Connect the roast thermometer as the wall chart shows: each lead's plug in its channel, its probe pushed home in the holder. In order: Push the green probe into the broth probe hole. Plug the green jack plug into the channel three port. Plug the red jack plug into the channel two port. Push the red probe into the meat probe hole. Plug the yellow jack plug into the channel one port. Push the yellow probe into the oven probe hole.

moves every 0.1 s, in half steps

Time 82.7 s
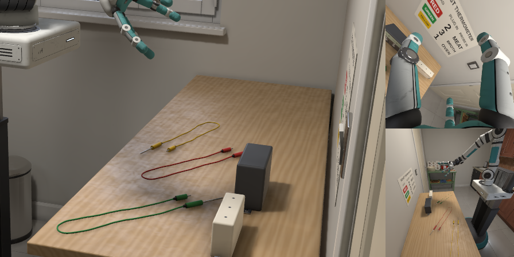C518 R488552586587543477476497403158t500410647i585472647m553573647r447573647l415472647e390461667

Rt500501500i498501500m499499500r501499500l502501500
R499498498t500503500i495502501m497495501r503495501l505502501
Rt500526507i484505505m490486505r510486505l516505505
Rt500527507i484505505m490486505r510486505l516505505
Rt500527505i484505504m490486504r510486504l516505504
Rt500531500i483505503m490486503r510486503l517505503
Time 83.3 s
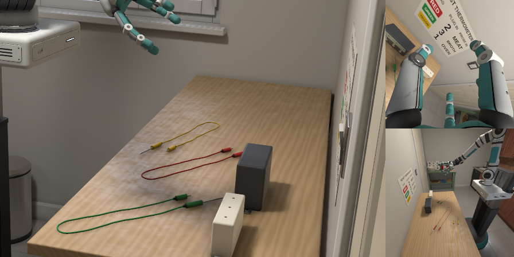C518 R488552586587543477476497403122t500437653i569478652m543558652r457558652l431478652e390461667

Rt500534495i483505501m490486501r510486501l517505501
Rt500534492i483506501m490486501r510486501l517506501
Rt500532487i485505500m490486500r510486500l515505500
Rt500529483i488504499m490486499r510486499l512504499
R498500501t500525483m490486498r510486498
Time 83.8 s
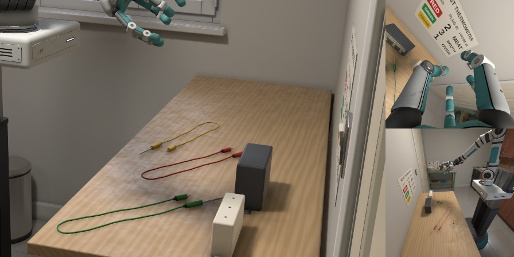C518 R488552586587543477476497403061t500484643i548484653m529540653r471540653l452484653e390461667

Rt500520486i495502498m490486497r510486497l505502498
Rt500516489i496502498m490487496r510487496l504502498
Rt500514489i496501498m491487496r509487496l504501498
Rt500515483i495501498m493491497r507491497l505501498
Rt500515478i495501498l505501498
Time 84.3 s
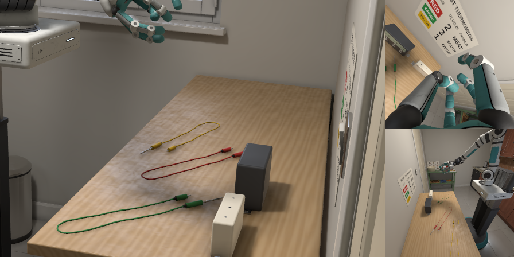C518 R488552586587543477476497403027t500517619i538488650m514519648r486519648l462488650e390461667

R497498500t500511484i496502497l504502497
Rt500505489i497501497m499499499r501499499l504501497
Rt500501494i498501498l502501498
R499498498
hold
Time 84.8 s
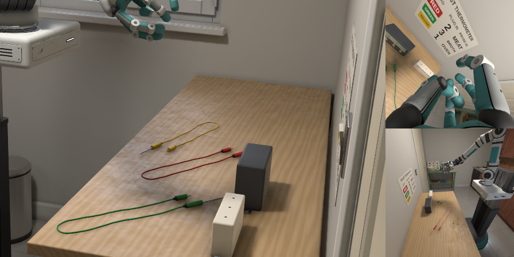C518 R488552586587543477476497403029t500528600i533489646m512516647r488516647l467489646e390461667

R500500500501500502500
R501508502508504504500t500501501
R504520505516510508500
R509542508523512513500
R514564512528510519500
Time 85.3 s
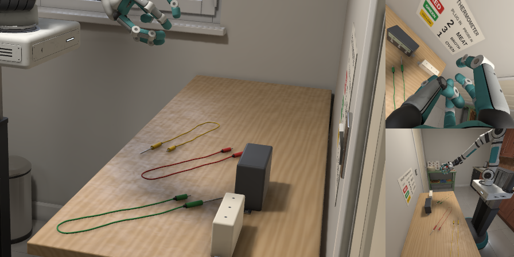C518 R489557587583551477470506405030t500528600i533489646m512516647r488516647l467489646e391461666

R518584513531510519500
R520594515531510519500
R518600516529508518500
R517600515529508518500
R518600513527506517500
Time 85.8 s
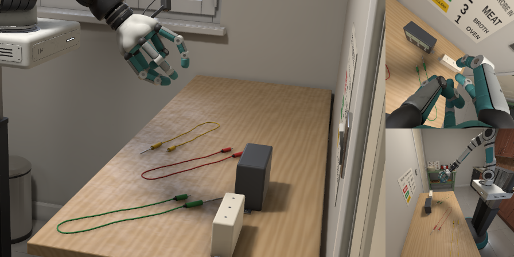C518 R494581591572568487460525412030t500529600i533489646m512516647r488516647l467489646e405465651

R518602513525506516500
R518602516527506514500
R517600518527506514500
R515600516526508513500
R517602515526508513500
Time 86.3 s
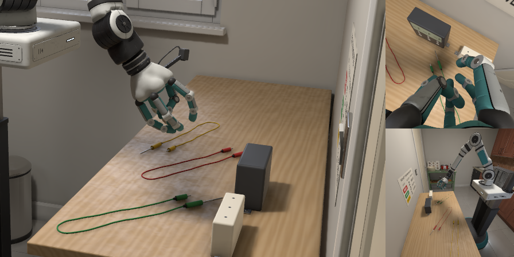C518 R500612596560580503449541424030t500528600i533489646m512516647r488516647l467489646e423478635

R516602513526508513500
R514600512527508512500
R514600512529510510500
R513598510530512509500
R512584508529512508500
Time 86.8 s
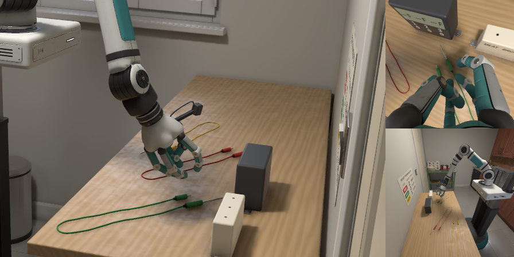C518 R504641599552583521438553442030t500528600i533489646m512516647r488516647l467489646e438499620

R507566505526512507500
R504544502521512507500
R500524500514508504500
R500508500506504501500
R499500498502502499500
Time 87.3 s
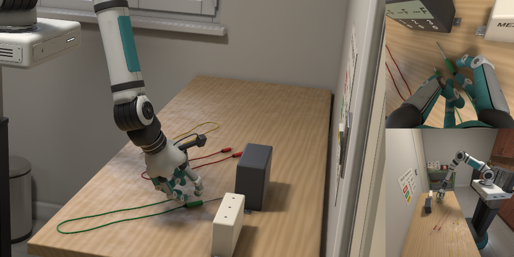C518 R506653600550581531431559457030t500528600i533489646m512516647r488516647l467489646e442511615

R498498501
hold
R500502503
R503516510
R508528517
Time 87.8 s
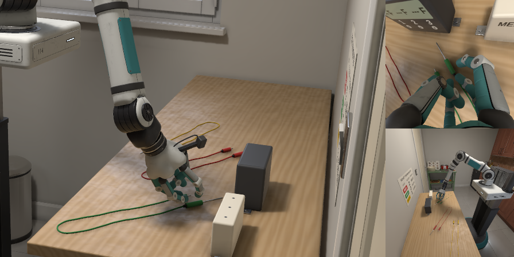C518 R506654601550581531431559458030t500529600i533489646m512516647r488516647l467489646e443513614

R506530513
R501522504
R498516501
R497512500
hold
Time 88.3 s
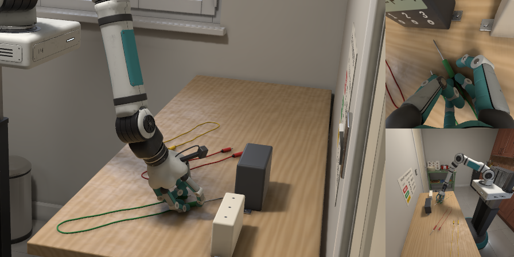C518 R507660602550581531431559458028t500528600i533489646m511515646r488515646l467489646e445517614

Rm501502501r499503501
R500502503m501505502r499505502
Rm502507503r499507503
R500502503500498500500m493496500r507496500
Rm493496500r508497500
Rm493496500r508497500
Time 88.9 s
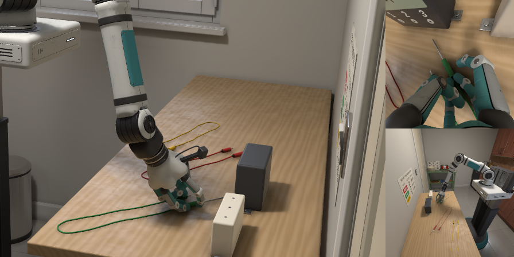C518 R507661602550581531431559457023t500528600i533489646m509512646r491512646l467489646e445518614

Rm492497499r508497499
Rm492497499r509498499
Rm490497498r510498498
hold
hold
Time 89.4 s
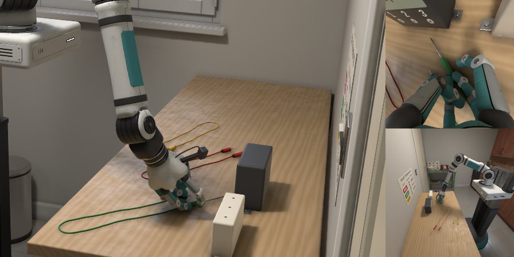C518 R507661602550581531432559457019t500528600i533489646m509508648r492509648l467489646e445518614

hold
hold
R501486504495500507500
R506470508491500515500
R513452513487500523500
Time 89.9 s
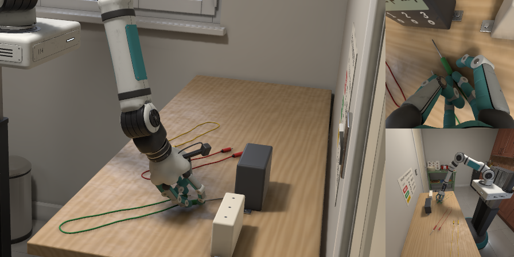C518 R508658603545584528429554455019t500529600i533489646m509509649r492509648l467489646e446514617

R516442513484500528500
R520442515481500531500
R520448515481500528500
R515466509487500518500
R504486502
